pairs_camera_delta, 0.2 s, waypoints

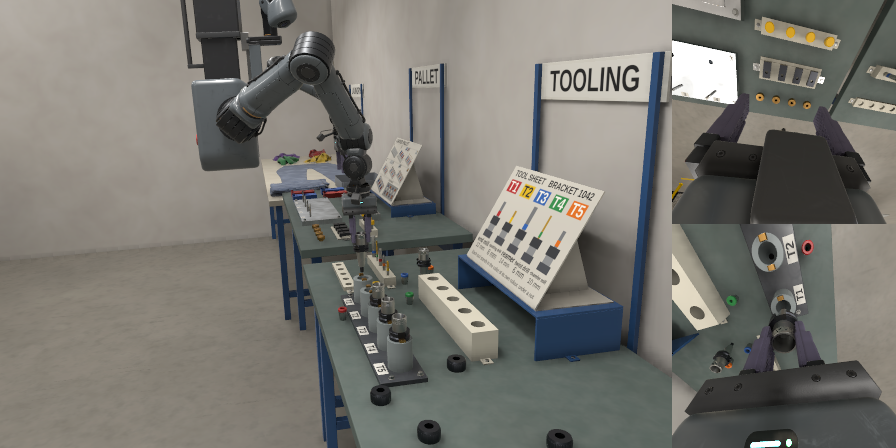R 71 39 1541, 5 97 24, -100 6 -5, 31. L 28 -226 2184, 5 97 25, 16 24 -96, 94. Base. Camera 1446, -5 -97 -25

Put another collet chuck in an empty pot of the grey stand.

R: position x=+2 y=+20 z=+5 rotation rx=+0.1 ry=+1.5 rz=+0.4 grip=-31 | L: position x=+0 y=+0 z=+0 | base forward=+0 left=+0 turn_left=+0.0
